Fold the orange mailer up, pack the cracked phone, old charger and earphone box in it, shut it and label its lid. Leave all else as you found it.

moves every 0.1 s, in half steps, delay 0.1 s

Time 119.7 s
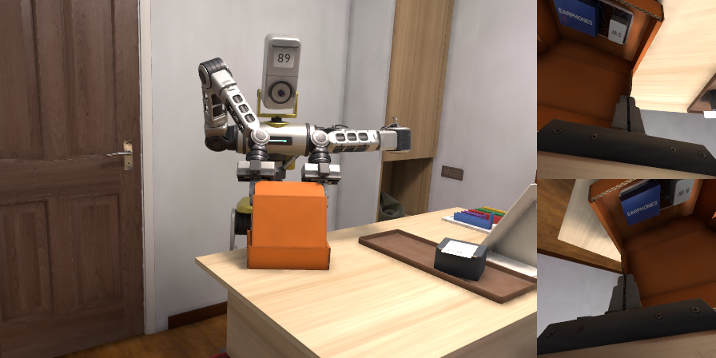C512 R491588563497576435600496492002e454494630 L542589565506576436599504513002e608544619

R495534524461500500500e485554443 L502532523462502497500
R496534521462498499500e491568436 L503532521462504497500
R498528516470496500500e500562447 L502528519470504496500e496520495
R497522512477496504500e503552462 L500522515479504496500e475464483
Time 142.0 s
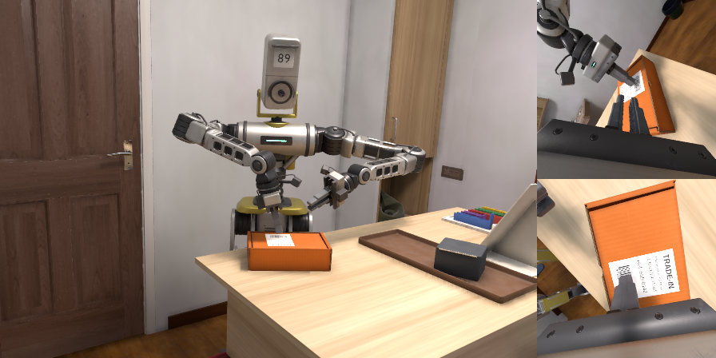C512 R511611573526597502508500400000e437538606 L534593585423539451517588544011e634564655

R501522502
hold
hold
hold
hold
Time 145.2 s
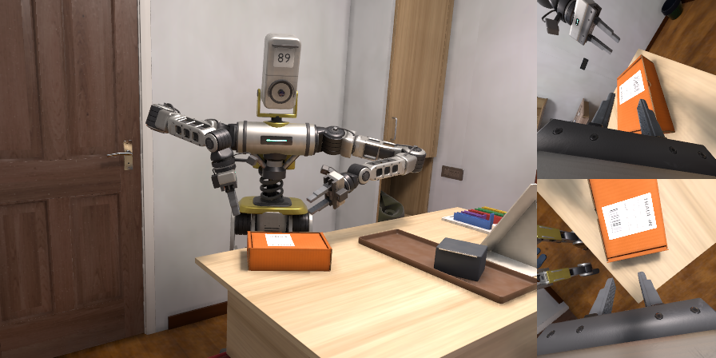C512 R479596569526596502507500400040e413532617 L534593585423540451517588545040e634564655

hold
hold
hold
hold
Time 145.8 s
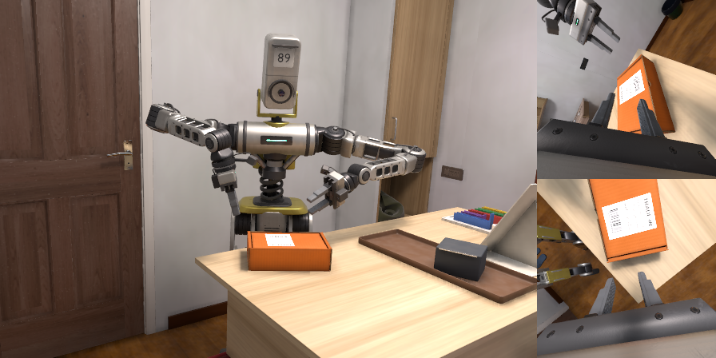C512 R479596569526596502507500400040e413532617 L534593585423540451517588545040e634564655

done
